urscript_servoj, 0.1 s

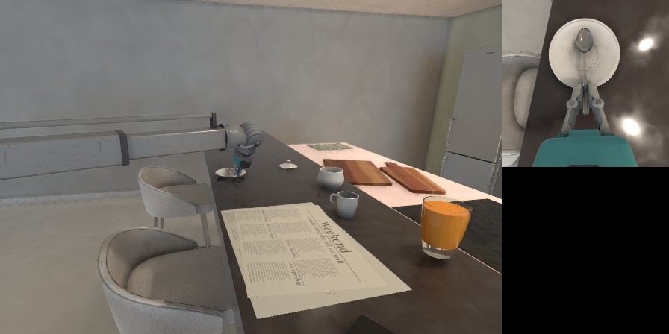R joints -73 253 253 37 -86 -85, 231 991 35, -55 24 -80, 40 92 0, 7. Torso joints 781. Camera 933 260 339, -63 73 -27, 75 66 1
servoj([-1.2738, 0.253, 0.253, 0.6456, -1.4996, -1.4806])
rq_move(229)
set_torso([0.781])

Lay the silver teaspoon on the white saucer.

servoj([-1.2721, 0.253, 0.253, 0.6577, -1.4994, -1.4831])
rq_move(255)
set_torso([0.773])
